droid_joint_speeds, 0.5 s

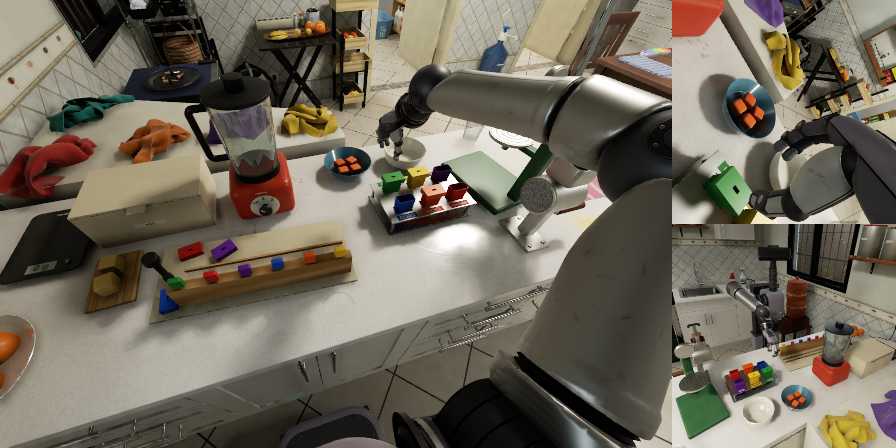R joints 143 43 26 84 -68 -42 16, 599 -292 195, 1 -13 -99, 100 9 -1, 42, tips 13 12 105, 20 66 105, 5 67 105, -9 34 54. Torso joints 806. Base. Head -16 50. Camera 124 -24 564, 61 -18 -77, -28 -96 0

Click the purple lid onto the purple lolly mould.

[-0.06, -0.37, 0.09, 0.31, -0.08, 0.21, 0.49, 0.47, 0.000, 0.000, 0.000, 0.000, 0.000, 0.000, 0.000, 0.000, 0.000, 0.000, -0.001, 0.002, -0.002, 0.000, 0.000, 0.000, 0.00, 0.00]
